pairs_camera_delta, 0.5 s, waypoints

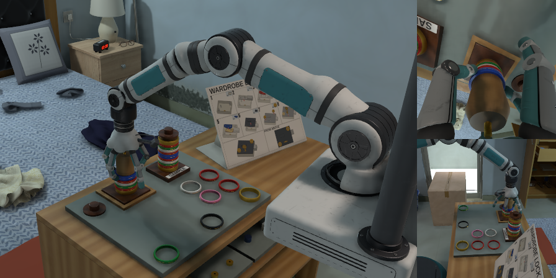R -259 100 1517, -5 88 47, -94 12 -33, 65, tips 0 -40 146, 90 -29 145, 24 34 146, -24 32 146, -92 -30 144. Base. Camera 908, 5 -88 -47

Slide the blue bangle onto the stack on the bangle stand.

position x=+0 y=-1 z=+0 rotation rx=+0.1 ry=-0.4 rz=-0.1 grip=+2 thumb thumb_x=+0 thumb_y=-1 thumb_z=+0 index index_x=+1 index_y=+0 index_z=+0 middle middle_x=+0 middle_y=+1 middle_z=+0 ring ring_x=-1 ring_y=+0 ring_z=+0 little little_x=+0 little_y=+0 little_z=+0 | base forward=-1 left=+0 turn_left=+0.0
